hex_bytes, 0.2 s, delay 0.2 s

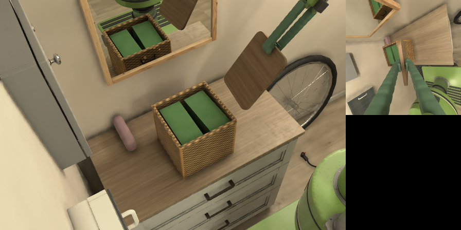R 282 891 953, -60 76 -23, 72 64 26, 13. Camera 1307, -6 80 60, 100 8 0

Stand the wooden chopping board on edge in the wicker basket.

7F55BA8666D67C67BCFF5
